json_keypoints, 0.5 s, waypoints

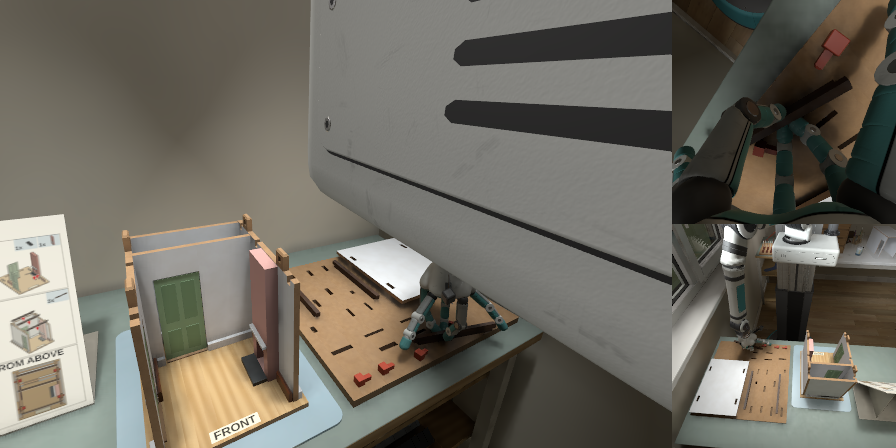R 433 -211 32, -17 3 -98, 97 -17 -18, 6, tips 0 -10 145, 111 -36 130, 6 10 146, -6 10 146, -111 -36 130. Base. Camera 58 258 469, 82 -45 -36, -46 -89 5
{"arm": {"points": [453.8, -214.7, 150.0, 420.5, -208.5, 34.1, 445.6, -212.8, 29.6], "thumb": [0.0, -10.3, 145.2], "index": [110.9, -36.2, 129.8], "middle": [6.2, 9.5, 145.9], "ring": [-5.9, 9.5, 146.2], "little": [-110.9, -35.9, 130.1]}, "base": [0.0, 0.0, 0.000]}

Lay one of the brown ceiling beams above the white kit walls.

{"arm": {"points": [453.8, -214.1, 181.5, 420.5, -208.5, 65.5, 446.9, -213.0, 60.9], "thumb": [0.0, 12.2, 128.4], "index": [111.3, -36.2, 129.5], "middle": [-6.3, -8.8, 131.2], "ring": [6.1, -10.3, 130.2], "little": [-111.5, -35.9, 129.4]}, "base": [-0.3, 0.4, 0.000]}
